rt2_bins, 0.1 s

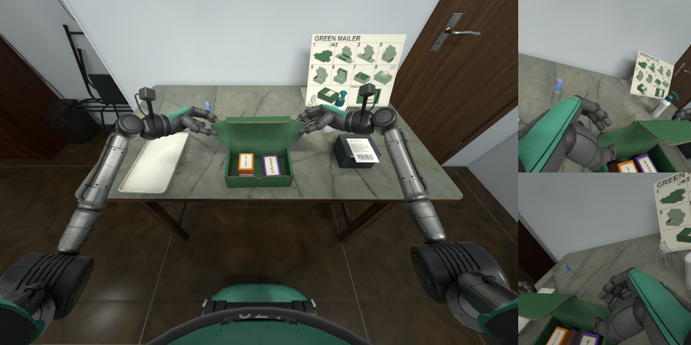R 603 -134 918, -4 87 -50, 100 4 -1, 30, tips 15 24 124, 21 70 125, 4 69 126, -13 70 122, -28 72 110. L 594 142 919, 2 -86 -51, -100 -2 0, 30, tips 15 -25 124, 23 -69 126, 7 -69 126, -10 -40 66, -21 -39 60. Base. Head 0 45. Camera 137 0 1281, 61 0 -79, 0 -100 0

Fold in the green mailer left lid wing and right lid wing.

0 128 128 128 128 128 128 175 128 128 128 128 128 128 128 128 128 128 128 128 128 128 128 128 128 128 128 128 128 177 128 128 128 128 128 128 128 128 128 128 128 128 128 128 128 128 128 128 128 128
